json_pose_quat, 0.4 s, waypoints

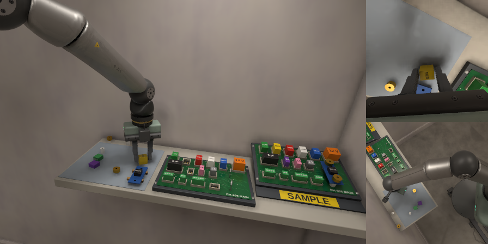R 625 59 24, 0 0 -100, 94 -33 0, 34. Base. Camera 323 -486 401, 61 70 -37, 77 -63 6
{"arm": {"position": [0.625, 0.059, 0.024], "rotation": [0.001, 0.817, 0.577, -0.001], "gripper": 0.034}, "base": [0.000, 0.000, 0.000]}

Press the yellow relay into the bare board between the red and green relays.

{"arm": {"position": [0.625, 0.060, 0.035], "gripper": 0.000}}
